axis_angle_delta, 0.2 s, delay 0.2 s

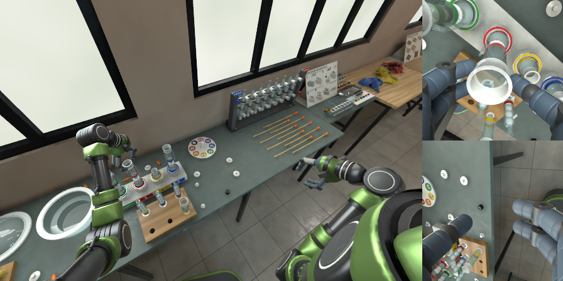R 390 -432 1109, 37 17 -91, -83 -38 -41, 41, tips 0 -29 145, 12 28 147, -12 28 147. L 634 276 1031, -7 6 -100, 80 -60 -9, 31, tips 0 24 144, 12 -24 146, -12 -25 146. Base. Camera 111 -15 1692, 66 -12 -74, -18 -98 0

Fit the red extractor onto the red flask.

right position: 0.0 0.0 0.0; gripper: 4.1; thumb: 0.0 -0.1 0.0; index: 0.0 0.0 0.0; middle: 0.0 0.0 0.0
left position: -0.1 -0.1 -1.4; rotation: -0.25 0.97 -0.02 0.1; gripper: 1.7; thumb: 0.0 -3.3 -1.6; index: 0.0 3.0 -1.2; middle: 0.0 3.0 -1.2
base: 0.0 0.0 0.0
